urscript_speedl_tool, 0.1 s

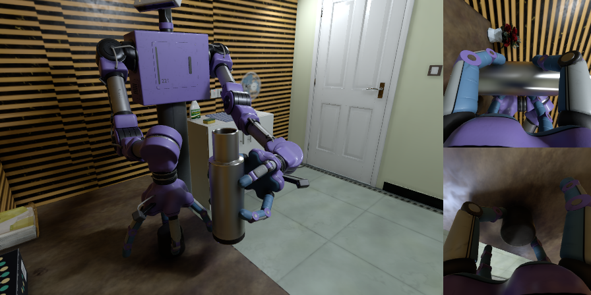R -147 451 547, -1 100 0, -41 0 91, 67, tips 0 -42 177, 116 0 177, 0 45 178, -116 0 177. L 11 272 478, -66 0 -75, 53 -71 -47, 92, tips 0 56 177, 52 7 177, -7 -55 178, -54 -9 177. Camera 485, -1 33 95, 100 2 0

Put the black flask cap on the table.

speedl(in_tool([0.000, 0.000, 0.000, 0.00, 0.00, 0.00]), a=5) # right
rq_move(160) # right
set_thumb([0.000, -0.030, 0.002]) # right
set_index([0.000, 0.000, 0.000]) # right
set_middle([0.000, 0.025, 0.002]) # right
set_ring([0.000, 0.000, 0.000]) # right
speedl(in_tool([0.000, 0.000, 0.000, 0.00, 0.00, 0.00]), a=5) # left
rq_move(155) # left
set_thumb([0.000, 0.000, 0.000]) # left
set_index([0.000, 0.000, 0.000]) # left
set_middle([0.000, 0.000, 0.000]) # left
set_ring([0.000, 0.000, 0.000]) # left
